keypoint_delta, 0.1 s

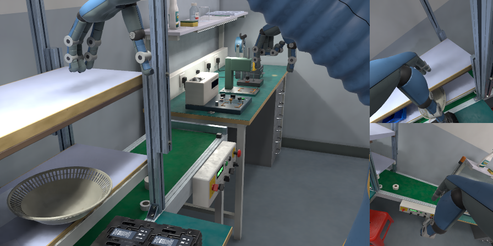R 337 305 1464, -9 99 -12, -83 0 56, 73, tips 27 4 198, 27 135 200, 11 70 120, -18 65 107. L -182 192 957, -1 100 1, 92 1 -39, 154, tips 26 17 196, 37 -167 198, 7 -168 200, -22 -169 194. Camera 1509, -1 35 94, 100 2 0

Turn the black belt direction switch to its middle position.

R500559509456495482497495487t500510500i500488500m500500500r500500500 L481470444502497499502501498
